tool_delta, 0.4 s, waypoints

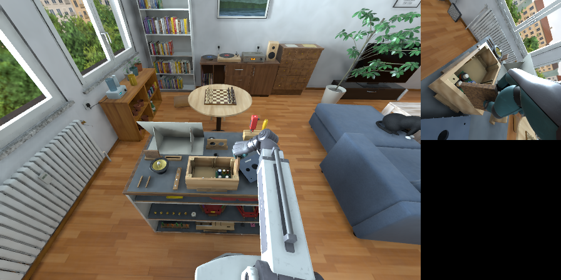R 159 670 567, 6 95 31, -100 3 7, 0, tips 16 40 122, 17 62 122, 7 33 70, -8 28 64, -17 31 56. Base. Camera 879, 0 69 73, 100 0 0

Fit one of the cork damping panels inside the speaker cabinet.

R503500501500502500500t502515494i502488497m500500500r500500499l500500501 B500500500
